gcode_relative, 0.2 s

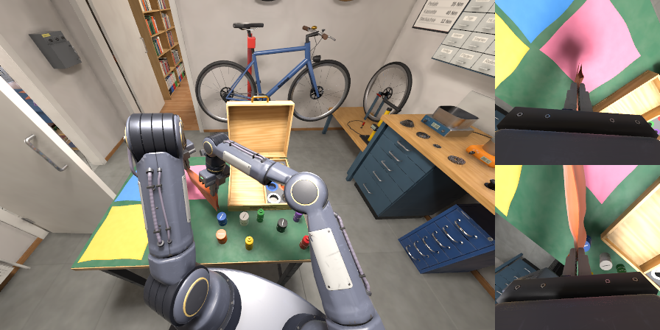R 375 295 1048, -20 10 -98, 89 -41 -22, 3. L 459 484 1050, 0 1 -100, 91 -42 0, 3. Base. Head 20 45. Camera 50 31 1602, 66 24 -71, 34 -94 0

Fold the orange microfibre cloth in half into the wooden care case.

T1 G91 G1 X9.7 Y-1.1 Z0.7 A0.8 B2.2 C-5.7 S5.3
T2 G91 G1 X26.5 Y-9.4 Z0.4 A0.5 B0.0 C-5.4 S5.3
